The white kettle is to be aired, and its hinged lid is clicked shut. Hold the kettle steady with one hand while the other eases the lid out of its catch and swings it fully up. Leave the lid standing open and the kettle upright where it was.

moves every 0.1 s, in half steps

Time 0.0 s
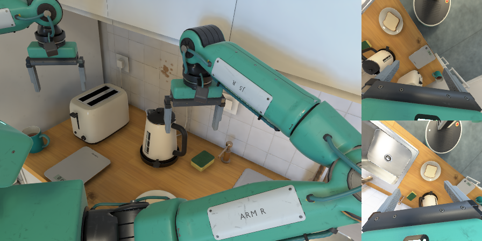C535 R518605382500600499402500481110e574569310 L427603415500600499402500482110e347560370

R498498497 L498498497
R497506499503504501500 L503502501500500496500
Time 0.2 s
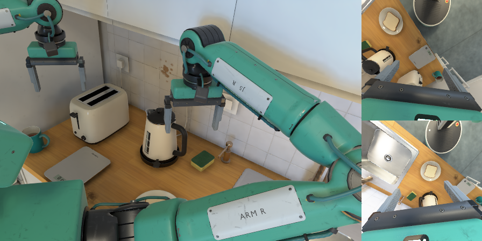C535 R518605382500600500402500481110e574569310 L427603415500600499402500482110e347560370

R497516502505512504497 L510510506497500488496
R495532508509520507500 L521520511496498477500
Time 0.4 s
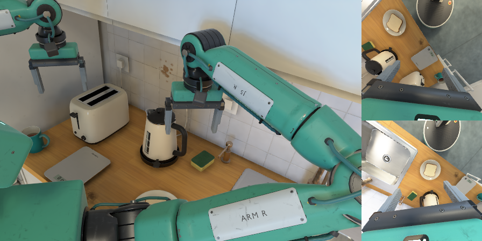C535 R518608383498600502401498487107e575571310 L428604417506600498402506481106e346561371

R495546515511528510497 L529528518493496469496
R497560523513538513500e515528486 L538538524492494458500
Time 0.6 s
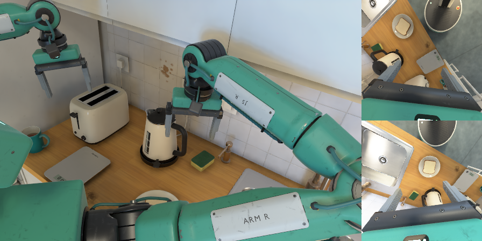C535 R517612384496600505400496495104e576574309 L431607418515599496403514480102e344566374

R500574531515546517497e515530482 L549546531489492451496
R502580538515550521500e516534484 L554548535487488447500
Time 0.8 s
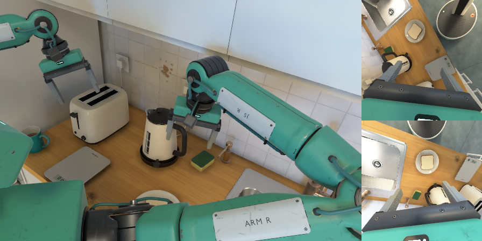C535 R517623389489599513402487516101e578577307 L438613423538592492410534475098e340574378

R507582543513550525496e513530487 L555550537484484446496
R513582548509550527500e511524496 L556548539484482449500
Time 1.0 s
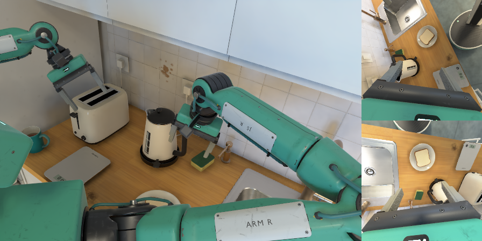C535 R518630393484597518407479529097e579580306 L443617426551585490417546468094e337583382

R513580553508550530497e510518501 L556548539484480449496
R516578558507548531500e509516511 L554548540482478450500
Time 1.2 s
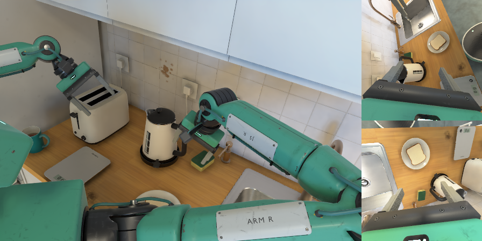C535 R520639399478594525417468546094e580582305 L449623431567574489429558459090e336594386

R519576559505546532497 L550546540480476451496
R521574562502546534500 L548546541480472454500
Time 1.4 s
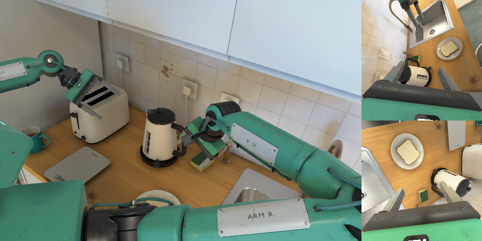C535 R521648405471591530430458558091e582584307 L455628435580559490445566449086e335605388

R522572564500546535497 L548542541480470454496
R523570566495544535500 L548542541479470457500
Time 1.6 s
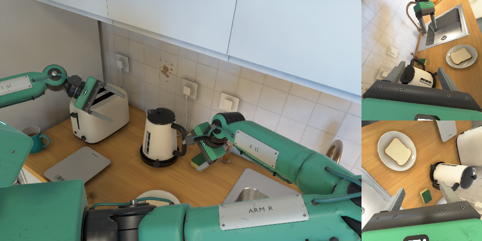C535 R524658414463586536452449572088e583587311 L462634441591541497467569436082e335616390

R525566565494542536496 L543540542478470459497e518596508
R522562564493542539500 L541538541476468460500e521588504
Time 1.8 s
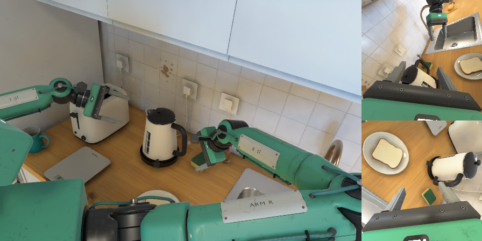C535 R527665422457581540472446579084e585591316 L467639446596527505485567427079e337626391

R521558562491540540497 L538538540475464462496e526590501
R520552560489538539500 L535536540474464464500e528586497
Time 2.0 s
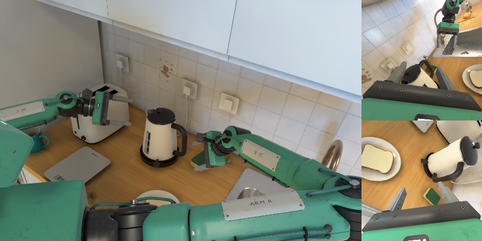C535 R529671429451576544493447584081e587598321 L471643451598515516505559420075e339636391

R520546560487538540497 L532530539475464466496
R515544556485536541500 L527532537474462469500
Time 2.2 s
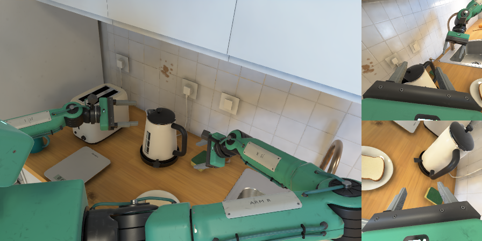C535 R531676434447572546508450586078e588604325 L474646455597507525518552417071e342644391

R511540554485536541497 L526530536471460471497
R508534549483534542500 L522526533471460471500
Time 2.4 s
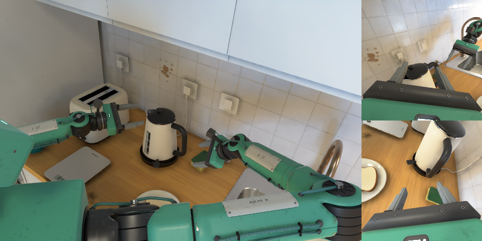C535 R532681442442564550531461587075e589610329 L478650460591499542540536416068e346649390

R506528545482532544497 L518522531472458472497
R504522537484530540500 L514520527472460477500
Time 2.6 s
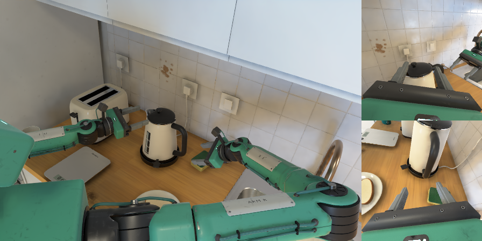C535 R533684447438558552547474584072e589615333 L480653464583496556555523420065e350652390

R500518531485526537500 L509514523475464482500
R497510523488522530500 L506510518477470486500
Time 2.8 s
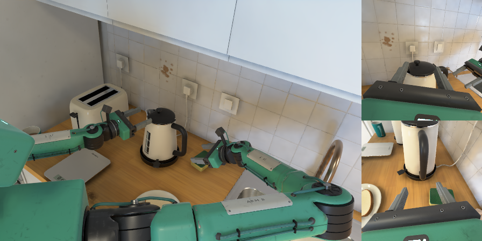C535 R533686449436554554555483582072e589618336 L481655466577496564564514424065e354652391

R496504516489518525500 L503506512481476488497
R493500511491512520500 L501504506486480492500
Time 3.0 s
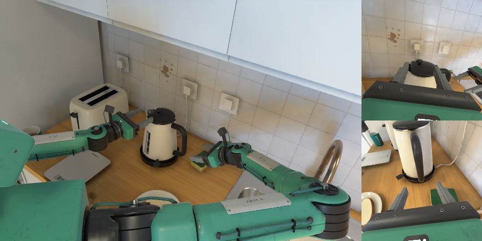C535 R533687452434549557563495577072e589620337 L481656468569498573573504431062e357652391

R494500506495508515497 L500502504490484494500
R496500500496506509497 L499498503493492497500
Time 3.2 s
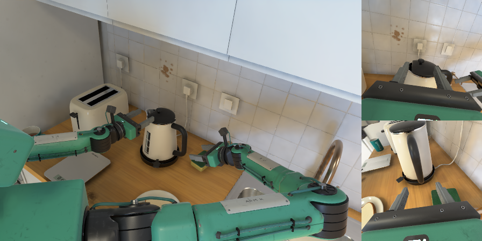C535 R532687453433547558565499576069e589621338 L482656468566499576576501434062e359651392

hold
hold
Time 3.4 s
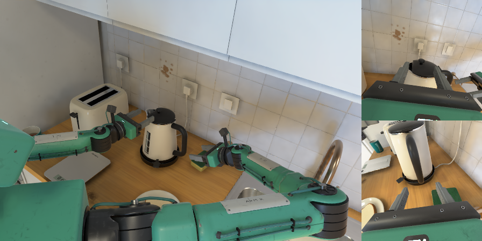C535 R532688453433547558566501575069e589621338 L482656469565500576576500435062e360651392

hold
R499496498
hold
